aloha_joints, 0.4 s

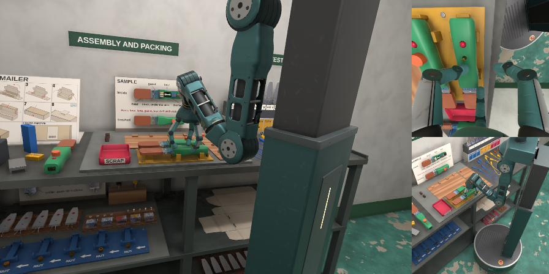R joints -2 -6 139 -32 -104 -136, 342 -41 77, 5 5 -100, -55 84 1, 56, tips 0 -34 151, 33 19 152, -33 19 152. Torso joints 666. Base. Camera -313 537 357, 67 -70 -27, -70 -71 8
[-0.029, -0.113, 2.424, -0.555, -1.817, -2.373, 0.38, 0.000, -0.034, 0.151, 0.033, 0.019, 0.152, -0.033, 0.019, 0.152, 0.666, 0.000, 0.000, 0.000]

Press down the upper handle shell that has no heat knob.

[-0.018, -0.071, 2.461, -0.540, -1.908, -2.419, 0.43, 0.000, -0.043, 0.154, 0.032, 0.019, 0.152, -0.032, 0.018, 0.152, 0.665, 0.000, 0.000, 0.000]
